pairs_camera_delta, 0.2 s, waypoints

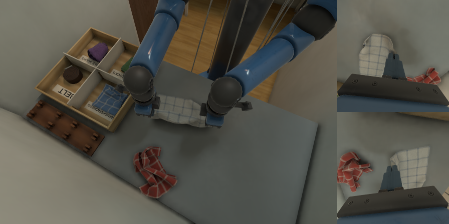R -70 1 649, 4 38 92, 18 -91 37, 2. L 153 34 626, 4 38 92, -18 91 -37, 2. Base. Camera 731, -4 -37 -93

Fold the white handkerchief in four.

R: position x=+5 y=-20 z=+18 rotation rx=-0.7 ry=-0.2 rz=+0.0 grip=-2 | L: position x=+5 y=-15 z=+17 rotation rx=-0.7 ry=-0.2 rz=+0.0 grip=-2 | base forward=+0 left=-1 turn_left=+0.0
